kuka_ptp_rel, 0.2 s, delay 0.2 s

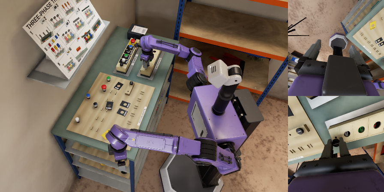R joints 126 115 75 112 -37 -148 -86, 304 -566 113, 0 0 -100, -60 -80 0, 23. L joints 148 5 24 61 20 -111 55, 564 160 320, 0 0 -100, 0 -100 0, 94. Torso joints 726. Base. Camera 568 611 1397, -13 -58 -81, -98 18 3

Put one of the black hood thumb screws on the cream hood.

R: PTP_REL {A1 0.78, A2 0.37, A3 -1.31, A4 0.23, A5 -1.32, A6 0.88, A7 -0.69}
R: GRIP(12.1)
L: PTP_REL {A1 -0.05, A2 0.00, A3 0.00, A4 -0.06, A5 0.01, A6 -0.03, A7 0.00}
